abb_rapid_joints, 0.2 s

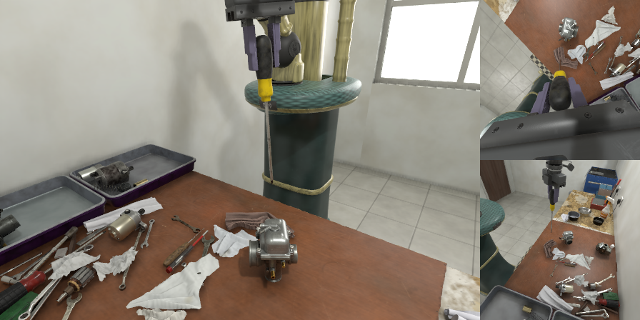R joints 17 28 56 102 -22 62 -15, 464 195 386, -3 7 -100, 88 -47 -6, 33. Torso joints 725. Camera 924 500 437, -71 -57 -41, -61 79 -3
MoveAbsJ [17.1,28.3,56.5,102.3,-21.5,61.9,-15.5], vmax, fine, tool0;
g_MoveTo 33.1;
Set_torso [724.9];

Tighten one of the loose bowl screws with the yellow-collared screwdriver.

MoveAbsJ [10.4,30.0,49.6,96.0,-20.8,64.4,-1.3], vmax, fine, tool0;
g_MoveTo 23.5;
